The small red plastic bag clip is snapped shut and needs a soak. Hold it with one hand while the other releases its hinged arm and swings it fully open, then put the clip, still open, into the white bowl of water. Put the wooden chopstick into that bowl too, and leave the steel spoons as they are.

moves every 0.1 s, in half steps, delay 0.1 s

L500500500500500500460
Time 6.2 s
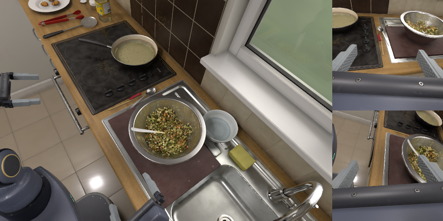C557 R485642275459547578571463560110e457575186 L399640358589531534537495407110e369571283

L511506504501502498460
R498498499 L529516509501506496460
R498498499 L553530519501508496500
L572542529502510494460
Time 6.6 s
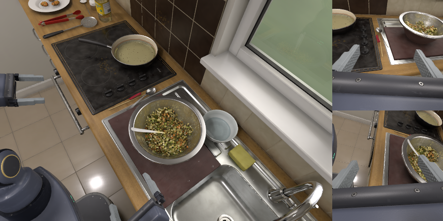C557 R485641275459547578571463560110e457575186 L405644361590529531534495406086e367571289

L584548533502510494460
L584550533502508494463
L580548532
L578548531500502500500
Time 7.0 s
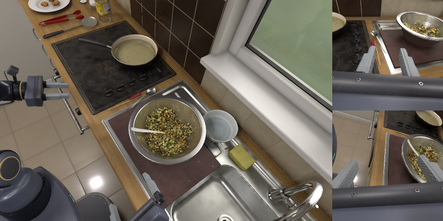C557 R485642275459547578571463560110e457575186 L423654368593526526528495404034e364574309

L574546530
L570546530499498504500
L565544530498494506500
L565544530498492506500
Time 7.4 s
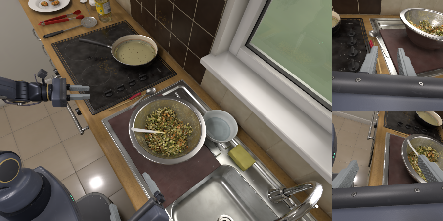C557 R485642275459547578571463560110e457575186 L438664374592528526529495404034e366579325

L561542531497488507500
L557542529496486511500
L554540528497482514500
L552540527497480514500
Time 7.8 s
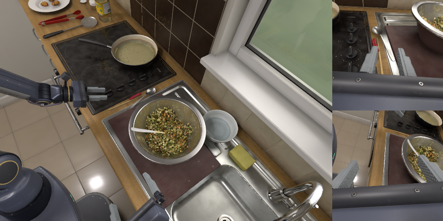C557 R485642275459547578571463560110e457575186 L451673380587535534538494408034e372583335

L546540525496478516500
L542538523493474519500
L535534520493474519500
L528530516493476517500
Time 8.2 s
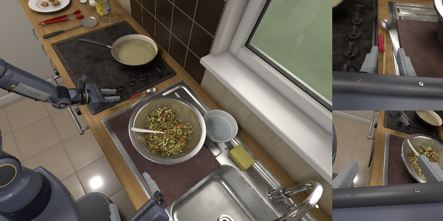C557 R485642275459547578571463560110e457575186 L460681385576547546553496416034e382586340

L525528514493478517500e574496486
L519522512494482515500e596488463
L518516509496484511500e612488446
L512508509499488508500e586494450
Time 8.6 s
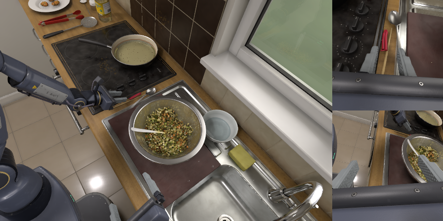C557 R485642275459547578571463560110e457575186 L465687388564556552564499423034e400584334

L505502504500492504500
L499498502
hold
hold
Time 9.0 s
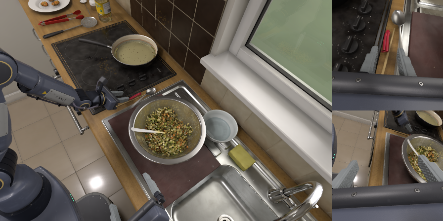C557 R485642275459547578571463560110e457575186 L466687389561558555567500426034e405584330

hold
hold
L496498499
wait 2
L499498497
hold
L502500501
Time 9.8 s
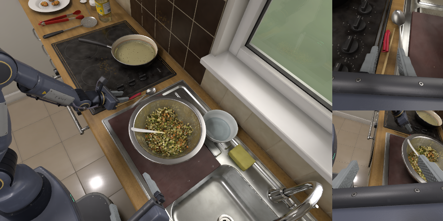C557 R485642275459547578571463560110e457575186 L465687389561557555567500426034e405584330

L511512511e523512507
L520524521e546522510
L523530524e555528509
L522526521e552528505
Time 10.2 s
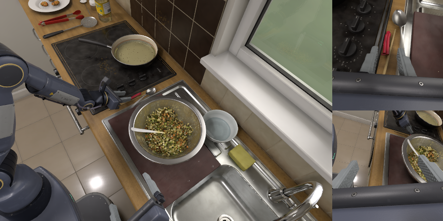C557 R485642275459547578571463560110e457575186 L469691392561558555567500426034e413588331

L517522517e547526501
L514520514e543524500
L510520513e533522504
L509516510
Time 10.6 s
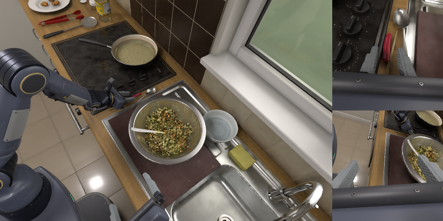C557 R485642275459547578571463560110e457575186 L473696396561558555567500426034e421593332

L506514507
L503512503
L500500500
L500500500
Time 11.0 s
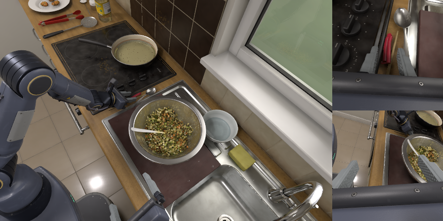C557 R485642275459547578571463560110e457575186 L474697397561557555567500426034e422594332

hold
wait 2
L498492499
L498488499500500500496
L498490499
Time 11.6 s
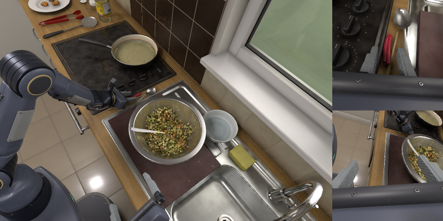C557 R485642275459547578571463560110e457575186 L474696397561558555567500426034e422593332

L498494499
hold
L498498499500500500496
L499498497500500500496
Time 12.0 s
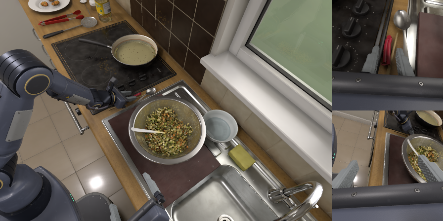C557 R485642275459547578571463560110e457575186 L474696397561558555567500426028e421593332

L498498499501500498496
L498498499501500498496
L498500499500500500496
L499498497500500500496
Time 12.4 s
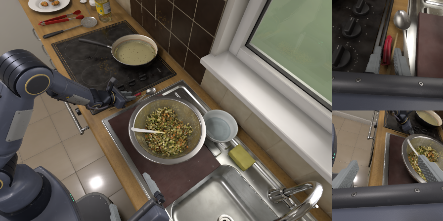C557 R485642275459547578571463560110e457575186 L473696397561557555567500426020e421593332

L498498499500500500496
L498498499500500500496
L500498500500500500496
L500498500500500500496
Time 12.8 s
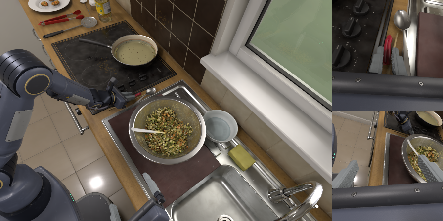C557 R485642275459547578571463560110e457575186 L473696397561557555567500426012e421593332

L498498499500500500497
L498498499500500500497
hold
L498498499500500500497
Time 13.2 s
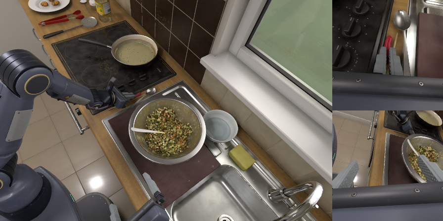C557 R485642275459547578571463560110e457575186 L474696397561557555567500426005e421593332

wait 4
L499500497500500500534
hold
hold
hold
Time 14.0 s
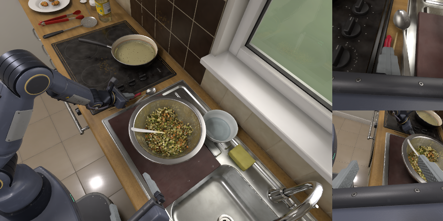C557 R485642275459547578571463560110e457575186 L474696396561558555567500426000e421593332

hold
hold
hold
hold
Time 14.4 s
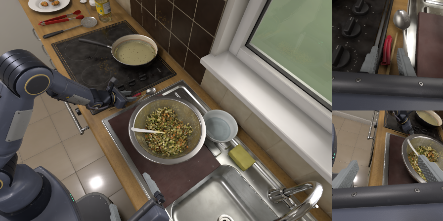C557 R485642275459547578571463560110e457575186 L474696396561558555567500426034e421593332

L498500499
L496504499
L496508499
L496508499
L498506499
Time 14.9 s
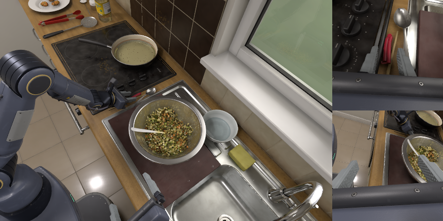C557 R485642275459547578571463560110e457575186 L473697396561558555567500426034e422594332

hold
hold
L498500499500500500500
L498498499500500500496
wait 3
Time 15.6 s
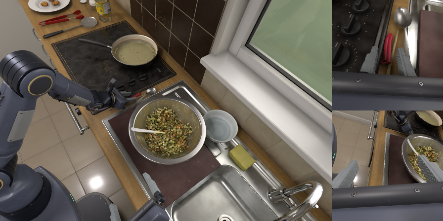C557 R485642275459547578571463560110e457575186 L473697396561557555567500426034e422594332

hold
L498498499500500500496
hold
L498498499500500500496
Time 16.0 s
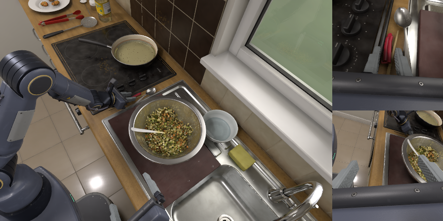C557 R485642275459547578571463560110e457575186 L473697396561557555567500426026e422594332

hold
L498500499500500500496
hold
L501498498501500498496
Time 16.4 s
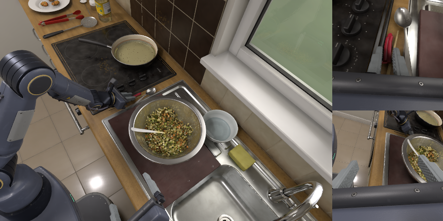C557 R485642275459547578571463560110e457575186 L473697396561558555567500426018e422594333

hold
L498498499500500500496
hold
L498498499500500500496
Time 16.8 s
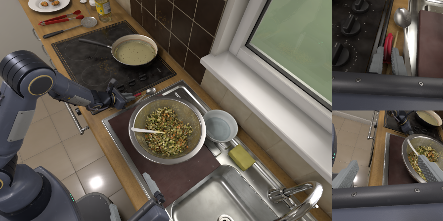C557 R485642275459547578571463560110e457575186 L473697396561557555567500426014e422594333

hold
L498500499500500500505
hold
L498498499
hold
L498498499500500500490
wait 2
